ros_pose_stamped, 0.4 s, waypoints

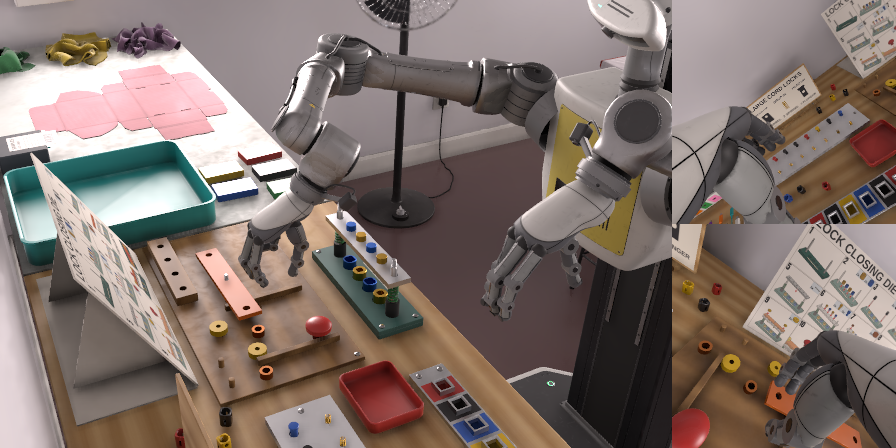R 699 -104 102, -2 -1 -100, 99 -11 -2, 38, tips 14 24 134, 26 78 135, 7 78 135, -11 44 71. L 518 319 296, 0 0 -100, -100 0 0, 104, tips 9 10 133, 25 -112 135, 7 -113 135, -11 -113 131. Base. Camera 1088 926 882, -37 -76 -53, -90 44 0
right_pose: {position: {x: 0.6990, y: -0.1039, z: 0.1021}, orientation: {x: -0.745, y: -0.667, z: 0.010, w: 0.001}}
right_gripper: {position: 0.0377}
right_thumb: {thumb_x: 0.0142, thumb_y: 0.0238, thumb_z: 0.1340}
right_index: {index_x: 0.0258, index_y: 0.0776, index_z: 0.1351}
right_middle: {middle_x: 0.0071, middle_y: 0.0779, middle_z: 0.1351}
right_ring: {ring_x: -0.0106, ring_y: 0.0435, ring_z: 0.0713}
left_pose: {position: {x: 0.5184, y: 0.3194, z: 0.2961}, orientation: {x: 0.708, y: -0.707, z: -0.001, w: 0.000}}
left_gripper: {position: 0.1037}
left_thumb: {thumb_x: 0.0088, thumb_y: 0.0099, thumb_z: 0.1331}
left_index: {index_x: 0.0249, index_y: -0.1125, index_z: 0.1348}
left_middle: {middle_x: 0.0065, middle_y: -0.1126, middle_z: 0.1353}
left_ring: {ring_x: -0.0114, ring_y: -0.1131, ring_z: 0.1313}
base: {forward: 0.0000, left: 0.0000, turn_left: 0.000}

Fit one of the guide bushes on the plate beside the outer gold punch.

right_pose: {position: {x: 0.7470, y: -0.0827, z: 0.0561}, orientation: {x: -0.732, y: -0.682, z: 0.003, w: 0.000}}
right_thumb: {thumb_x: 0.0143, thumb_y: 0.0238, thumb_z: 0.1340}
right_ring: {ring_x: -0.0106, ring_y: 0.0436, ring_z: 0.0705}
left_pose: {position: {x: 0.5183, y: 0.3190, z: 0.2962}, orientation: {x: 0.708, y: -0.707, z: -0.001, w: 0.001}}
base: {forward: 0.0003, left: -0.0001, turn_left: 0.000}
